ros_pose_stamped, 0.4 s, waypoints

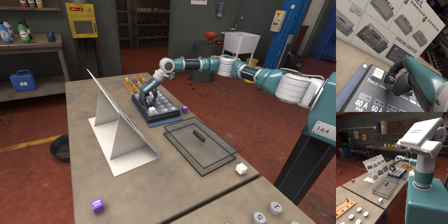R 342 -709 71, 2 2 -100, 94 -35 1, 23, tips 14 24 124, 23 62 125, 6 64 125, -10 43 56, -22 42 51. Base. Camera 873 -64 545, -62 -58 -53, -71 71 5
pose: {position: {x: 0.3418, y: -0.7095, z: 0.0714}, orientation: {x: -0.823, y: -0.568, z: -0.013, w: 0.003}}
gripper: {position: 0.0233}
thumb: {thumb_x: 0.0144, thumb_y: 0.0244, thumb_z: 0.1243}
index: {index_x: 0.0232, index_y: 0.0618, index_z: 0.1253}
middle: {middle_x: 0.0061, middle_y: 0.0637, middle_z: 0.1248}
ring: {ring_x: -0.0099, ring_y: 0.0430, ring_z: 0.0561}
little: {little_x: -0.0220, little_y: 0.0417, little_z: 0.0506}
base: {forward: 0.0000, left: 0.0000, turn_left: 0.000}

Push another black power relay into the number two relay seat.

pose: {position: {x: 0.3414, y: -0.7089, z: 0.0583}, orientation: {x: -0.823, y: -0.568, z: -0.012, w: 0.003}}
gripper: {position: 0.0068}
thumb: {thumb_x: 0.0195, thumb_y: 0.0596, thumb_z: 0.1113}
index: {index_x: 0.0206, index_y: 0.0428, index_z: 0.1173}
middle: {middle_x: 0.0052, middle_y: 0.0516, middle_z: 0.1198}
ring: {ring_x: -0.0100, ring_y: 0.0432, ring_z: 0.0561}
little: {little_x: -0.0214, little_y: 0.0418, little_z: 0.0513}
base: {forward: 0.0000, left: -0.0001, turn_left: 0.000}
